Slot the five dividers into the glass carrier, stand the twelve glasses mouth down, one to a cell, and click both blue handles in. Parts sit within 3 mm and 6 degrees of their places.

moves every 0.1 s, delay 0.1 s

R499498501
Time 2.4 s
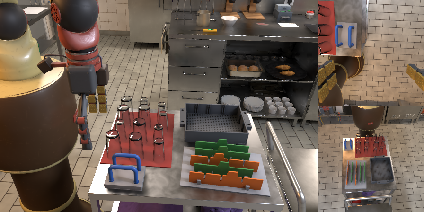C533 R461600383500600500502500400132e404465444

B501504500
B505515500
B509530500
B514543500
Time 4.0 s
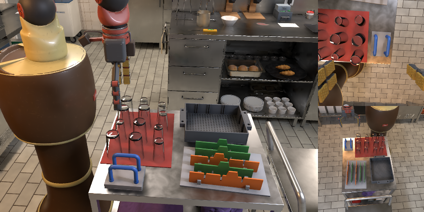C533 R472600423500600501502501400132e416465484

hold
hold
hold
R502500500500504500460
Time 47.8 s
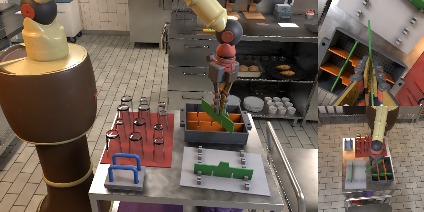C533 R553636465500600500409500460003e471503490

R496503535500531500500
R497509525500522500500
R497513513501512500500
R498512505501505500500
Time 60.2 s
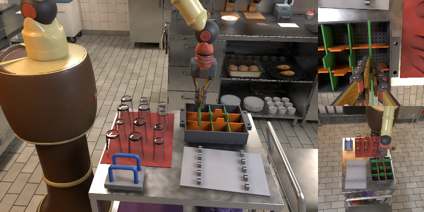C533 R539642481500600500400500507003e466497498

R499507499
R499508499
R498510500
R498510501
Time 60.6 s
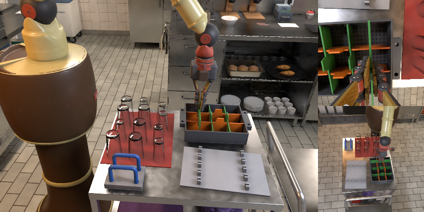C533 R540645481500600500400500508003e468499498

R498512501
R499512500
R499513500
R499512500
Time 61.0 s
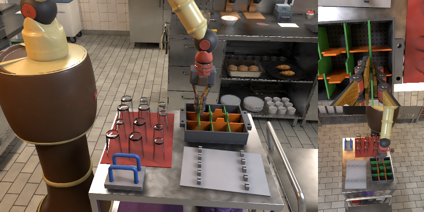C533 R539650481500600500400500508003e470503497

R499511500
R499509500
R499506500
R499503500
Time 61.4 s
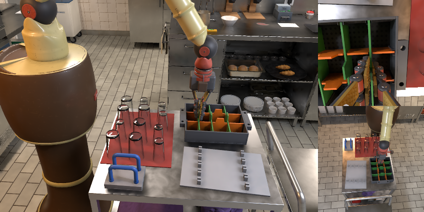C533 R539655481500600500400500508003e472506497

hold
hold
R498499501
hold
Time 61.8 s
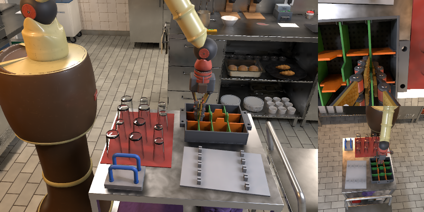C533 R539657481500600500400500508003e472507496

hold
R499499500500500500514
R499499500500500500508
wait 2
R499498500
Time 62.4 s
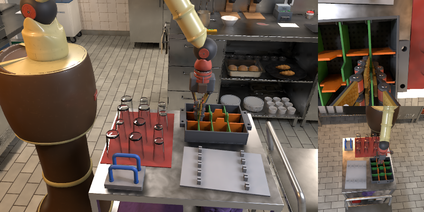C533 R539657481500600500400500508005e472507496

hold
hold
hold
R499490501
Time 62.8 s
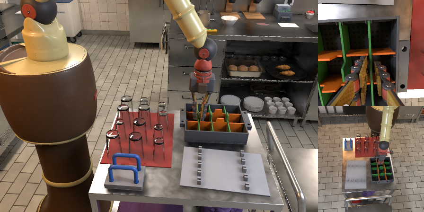C533 R539657481500600500400500508014e472507496

R497481501
R492468501
R481462500500500500540
R464466500500500500540
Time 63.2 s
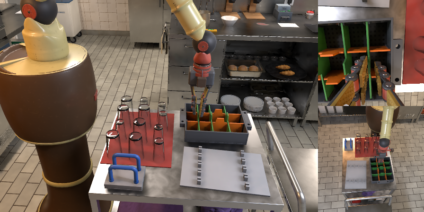C533 R538648481501600500400501508014e469502497

R446476500500500501540
R434484500500500501540
R431485500500500501539
R431487500
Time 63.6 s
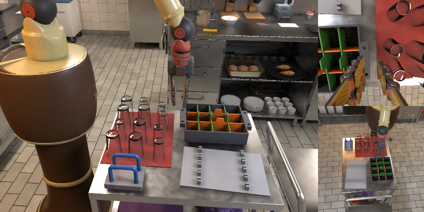C533 R516639481501600500400501508030e455488498

R435488500
R445490501
R458492500
R473498500
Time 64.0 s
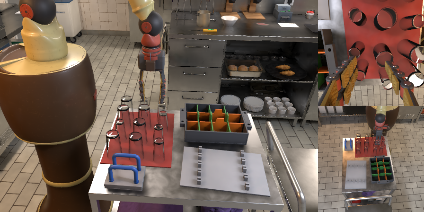C533 R491634481501600500400501508057e439477499

R484504500
R493506500
R497504500
hold
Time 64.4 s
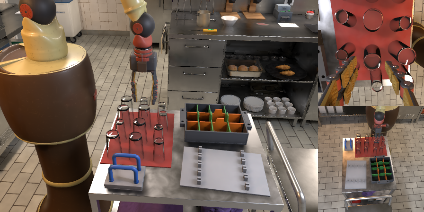C533 R486636481500600500400500508057e436476499

hold
hold
hold
R498505500
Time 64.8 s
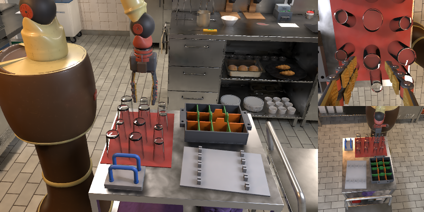C533 R486636481500600500400500508057e436476499

R497511499
R496518499
R498519499
R498517500
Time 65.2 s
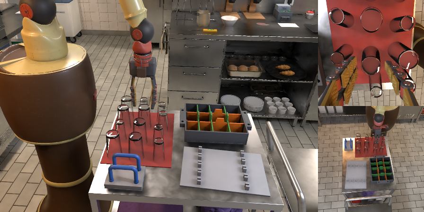C533 R485642480500600500400500508057e439479497

R498511501500500499482
R499505501
R499502500
hold
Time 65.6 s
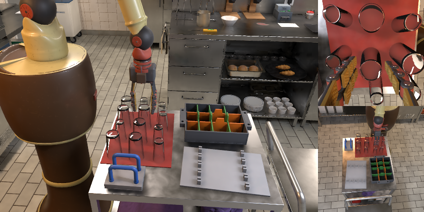C533 R485647481500600500400500508057e442482496

hold
hold
hold
hold
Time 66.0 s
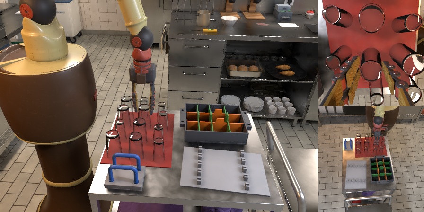C533 R485647480500600500400500508045e443483496

hold
R499492501
R499482501500500500490
R499466501
R499452500
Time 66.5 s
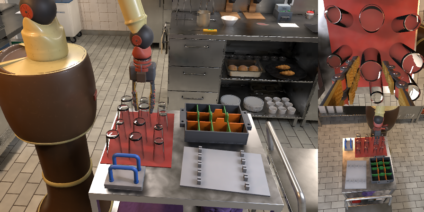C533 R485644480500600500400500508045e441481497

R501446501
R506447501
R519460503
R534474505500500501500
